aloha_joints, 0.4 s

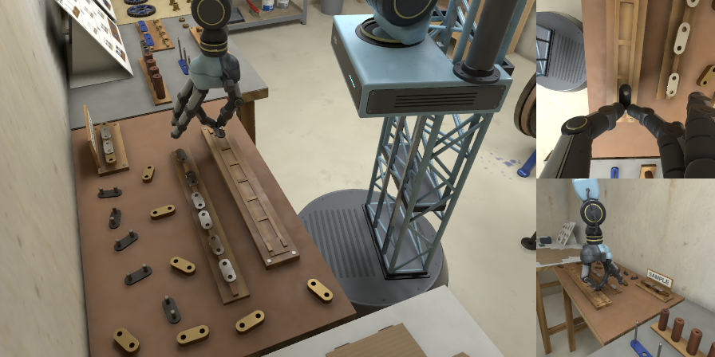R joints -11 26 -3 140 11 11 -21, 482 72 77, 6 3 -100, 95 32 7, 3, tips 0 -14 175, 30 108 170, 0 12 177, -30 95 176. Torso joints 536. Camera 404 949 672, -4 -74 -67, -100 6 -1
[-0.200, 0.445, -0.047, 2.444, 0.200, 0.193, -0.363, 0.02, 0.000, -0.014, 0.175, 0.030, 0.108, 0.170, 0.000, 0.012, 0.177, -0.030, 0.095, 0.176, 0.536]

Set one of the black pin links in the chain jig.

[-0.185, 0.491, -0.039, 2.422, 0.218, 0.221, -0.350, 0.00, 0.000, -0.006, 0.172, 0.030, 0.108, 0.170, 0.000, -0.002, 0.172, -0.030, 0.095, 0.177, 0.536]
